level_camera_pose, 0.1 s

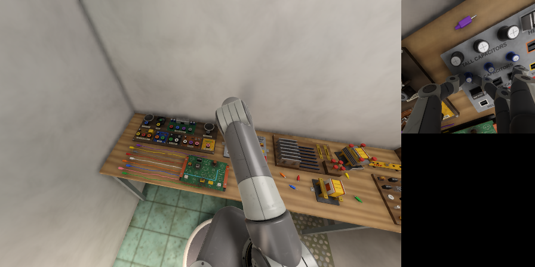R 208 889 617, 4 100 -3, 76 -4 -65, 14, tips 0 -18 175, 30 105 172, 0 19 178, -30 95 177. Base. Head 26 53. Camera 930, 0 80 59, 100 0 0
R552722404504600497576496435014t500500500i500500500m500500500r500500500 B500500500 E500500

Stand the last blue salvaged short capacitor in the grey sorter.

R552722404504600497576496435018t500497500i500502499m500500499r500502499 E499500
